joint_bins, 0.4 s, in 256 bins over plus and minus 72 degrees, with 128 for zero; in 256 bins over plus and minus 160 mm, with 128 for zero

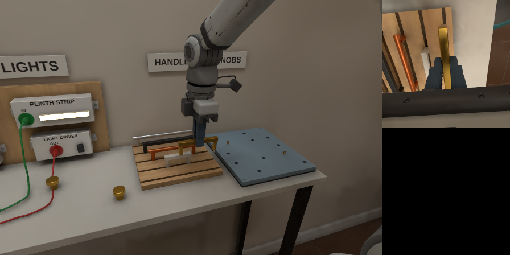R joints 4 15 115 0 50 -76, 509 -29 117, 0 1 -100, -95 31 0, 11. Torso joints 464. Camera 96 317 412, 71 -55 -43, -60 -80 3

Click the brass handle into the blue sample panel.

149 126 131 128 127 107 0 128
